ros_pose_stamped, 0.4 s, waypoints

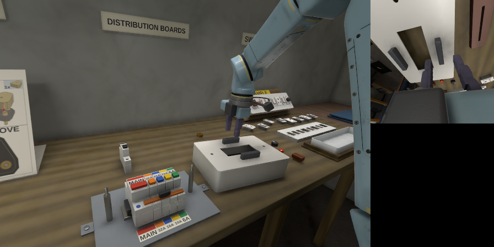R 485 -173 114, 0 0 -100, 99 -15 0, 38. Camera 106 238 333, 81 -48 -35, -49 -87 6
pose: {position: {x: 0.4848, y: -0.1728, z: 0.1136}, orientation: {x: 0.759, y: 0.651, z: 0.000, w: 0.002}}
gripper: {position: 0.0382}

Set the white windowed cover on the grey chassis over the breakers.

pose: {position: {x: 0.4955, y: -0.1736, z: 0.0812}, orientation: {x: 0.759, y: 0.651, z: 0.000, w: 0.002}}
